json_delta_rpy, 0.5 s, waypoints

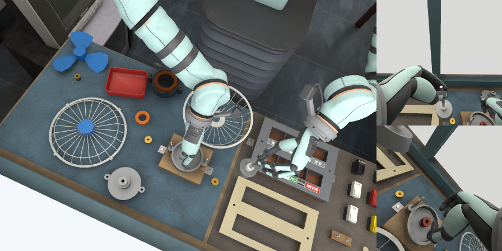R 513 -16 95, -1 -1 -100, 100 -1 -1, 18, tips 14 18 90, 14 60 91, 5 37 62. L 509 134 237, 25 -65 -72, -93 -36 -1, 0, tips 13 -33 104, 20 -43 105, 6 -47 105. Base. Camera 714 -15 756, -38 -5 -93, -38 92 11

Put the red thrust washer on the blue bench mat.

{"right": {"position": {"x": 0.0, "y": 0.0, "z": -46.0}, "rotation": {"roll": 0.2, "pitch": -0.4, "yaw": 0.1}, "grip": 0.24, "thumb": {"thumb_x": 0.0, "thumb_y": 1.0, "thumb_z": 0.0}, "index": {"index_x": -0.1, "index_y": 0.6, "index_z": 0.9}}, "left": {"position": {"x": -0.7, "y": -1.2, "z": 1.1}, "rotation": {"roll": 0.1, "pitch": 0.3, "yaw": 0.0}, "thumb": {"thumb_x": 0.6, "thumb_y": -11.9, "thumb_z": -4.7}, "index": {"index_x": -0.8, "index_y": 4.1, "index_z": -1.4}, "middle": {"middle_x": -1.0, "middle_y": 7.0, "middle_z": -3.2}}, "base": {"forward": 0.3, "left": 0.1, "turn_left": 0.0}}
